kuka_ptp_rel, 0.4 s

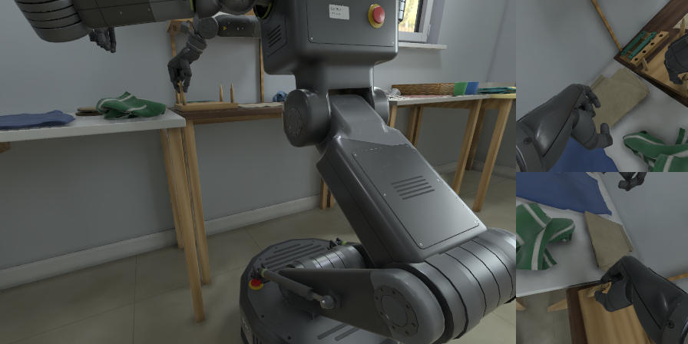R joints 101 -19 -92 72 -115 61 -132, 431 299 860, 0 1 -100, 64 77 1, 1, tips 15 35 123, 16 57 125, 7 45 63, -10 43 56, -22 42 51. L joints 27 78 15 100 84 -87 -2, 447 501 972, 0 0 -100, -98 17 0, 20, tips 16 -22 107, 17 -72 107, 6 -44 74, -10 -40 66, -21 -39 60. Torso joints 184. Base. Camera -510 427 848, 87 -38 -32, -41 -91 -3

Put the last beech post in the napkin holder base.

R: PTP_REL {A1 -0.56, A2 -0.11, A3 -0.55, A4 -0.18, A5 -0.48, A6 -0.47, A7 0.19}
R: GRIP(0.0)
L: PTP_REL {A1 0.03, A2 0.01, A3 -0.03, A4 -0.07, A5 0.03, A6 0.02, A7 -0.05}
L: GRIP(20.3)
